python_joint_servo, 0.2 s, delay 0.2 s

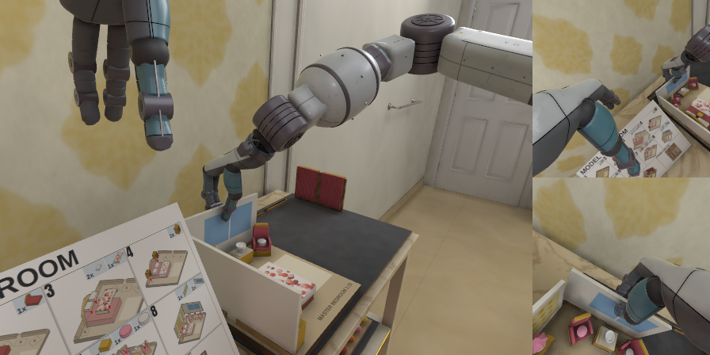R joints 133 12 -114 105 56 -61 96, 707 182 957, 3 6 -100, 98 20 4, 3, tips 21 45 153, 34 68 154, 9 68 154. L joints 89 108 -33 132 98 -74 33, 464 452 1228, 0 0 -100, -100 0 0, 119, tips 22 14 152, 30 -130 154, 6 -130 154. Torso joints 427. Base. Camera 130 564 1287, 70 -63 -34, -65 -76 5
right.servo_j([2.327, 0.217, -1.984, 1.830, 0.984, -1.063, 1.682])
right.gripper.move(0.003)
right.move_thumb(0.021, 0.045, 0.153)
right.move_index(0.034, 0.068, 0.154)
right.move_middle(0.009, 0.068, 0.154)
left.servo_j([1.558, 1.889, -0.568, 2.310, 1.707, -1.283, 0.569])
left.gripper.move(0.119)
left.move_thumb(0.022, 0.014, 0.152)
left.move_index(0.030, -0.130, 0.154)
left.move_middle(0.006, -0.130, 0.154)
torso.move(0.427)
base.move(0.000, 0.000, 0.000)

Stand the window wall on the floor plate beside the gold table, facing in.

right.servo_j([2.330, 0.219, -1.996, 1.837, 0.964, -1.060, 1.704])
right.gripper.move(0.000)
right.move_thumb(0.022, 0.063, 0.146)
right.move_index(0.032, 0.059, 0.151)
right.move_middle(0.008, 0.059, 0.150)
left.servo_j([1.559, 1.889, -0.562, 2.309, 1.710, -1.286, 0.569])
torso.move(0.426)
